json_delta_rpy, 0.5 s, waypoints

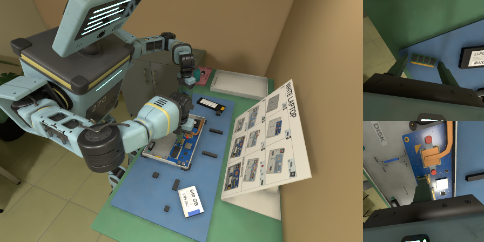R 495 -29 38, 0 0 -100, 100 1 0, 0. L 402 329 26, 0 1 -100, 85 -53 0, 76. Base. Camera 666 -494 646, -24 67 -71, 94 34 1

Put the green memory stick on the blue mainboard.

{"right": {"position": {"x": 0.0, "y": 0.0, "z": -0.2}, "rotation": {"roll": 0.0, "pitch": 0.0, "yaw": 0.1}}, "left": {"position": {"x": -0.2, "y": 0.1, "z": -5.5}, "rotation": {"roll": 0.0, "pitch": -0.5, "yaw": 0.0}, "grip": 0.49}, "base": {"forward": 0.0, "left": 0.1, "turn_left": 0.0}}
